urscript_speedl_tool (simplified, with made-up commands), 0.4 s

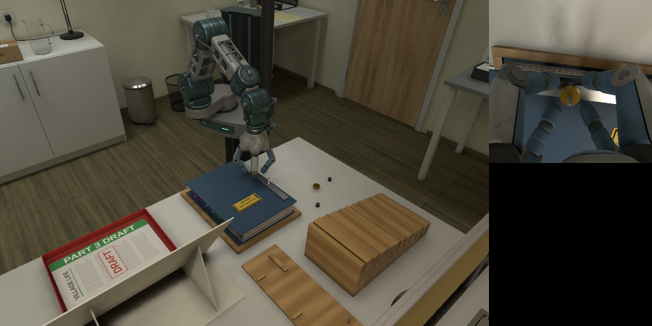R 27 759 997, -1 100 0, 0 0 -100, 43, tips 0 -31 158, 32 0 157, 0 31 157, -31 0 157. Base. Camera 1597, 0 59 81, 100 1 0

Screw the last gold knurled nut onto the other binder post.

speedl(in_tool([0.012, 0.001, -0.049, 0.00, 0.00, -0.06]), a=5)
rq_move(176)
set_thumb([0.000, -0.010, 0.000])
set_index([0.005, 0.000, 0.001])
set_middle([0.000, 0.007, 0.000])
set_ring([-0.006, 0.000, 0.001])
set_base([0.000, 0.000, 0.000])
